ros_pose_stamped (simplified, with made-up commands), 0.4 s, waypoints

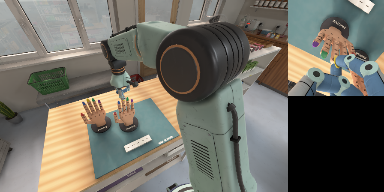R 491 72 297, -1 -4 -100, 1 100 -4, 13, tips 0 26 99, 7 4 147, -7 4 147. Base. Camera 47 174 712, 66 -32 -68, -44 -90 0
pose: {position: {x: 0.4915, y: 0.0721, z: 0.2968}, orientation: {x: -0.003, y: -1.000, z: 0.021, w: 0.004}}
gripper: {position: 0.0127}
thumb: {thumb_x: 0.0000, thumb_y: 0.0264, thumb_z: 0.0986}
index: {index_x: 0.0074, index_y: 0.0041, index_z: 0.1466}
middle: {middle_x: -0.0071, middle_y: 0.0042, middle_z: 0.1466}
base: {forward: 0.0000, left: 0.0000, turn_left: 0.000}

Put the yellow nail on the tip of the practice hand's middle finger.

pose: {position: {x: 0.5053, y: 0.0758, z: 0.2982}, orientation: {x: -0.003, y: -1.000, z: 0.019, w: 0.003}}
gripper: {position: 0.0000}
thumb: {thumb_x: 0.0000, thumb_y: 0.0263, thumb_z: 0.0987}
index: {index_x: 0.0027, index_y: 0.0036, index_z: 0.1447}
middle: {middle_x: -0.0032, middle_y: 0.0031, middle_z: 0.1452}
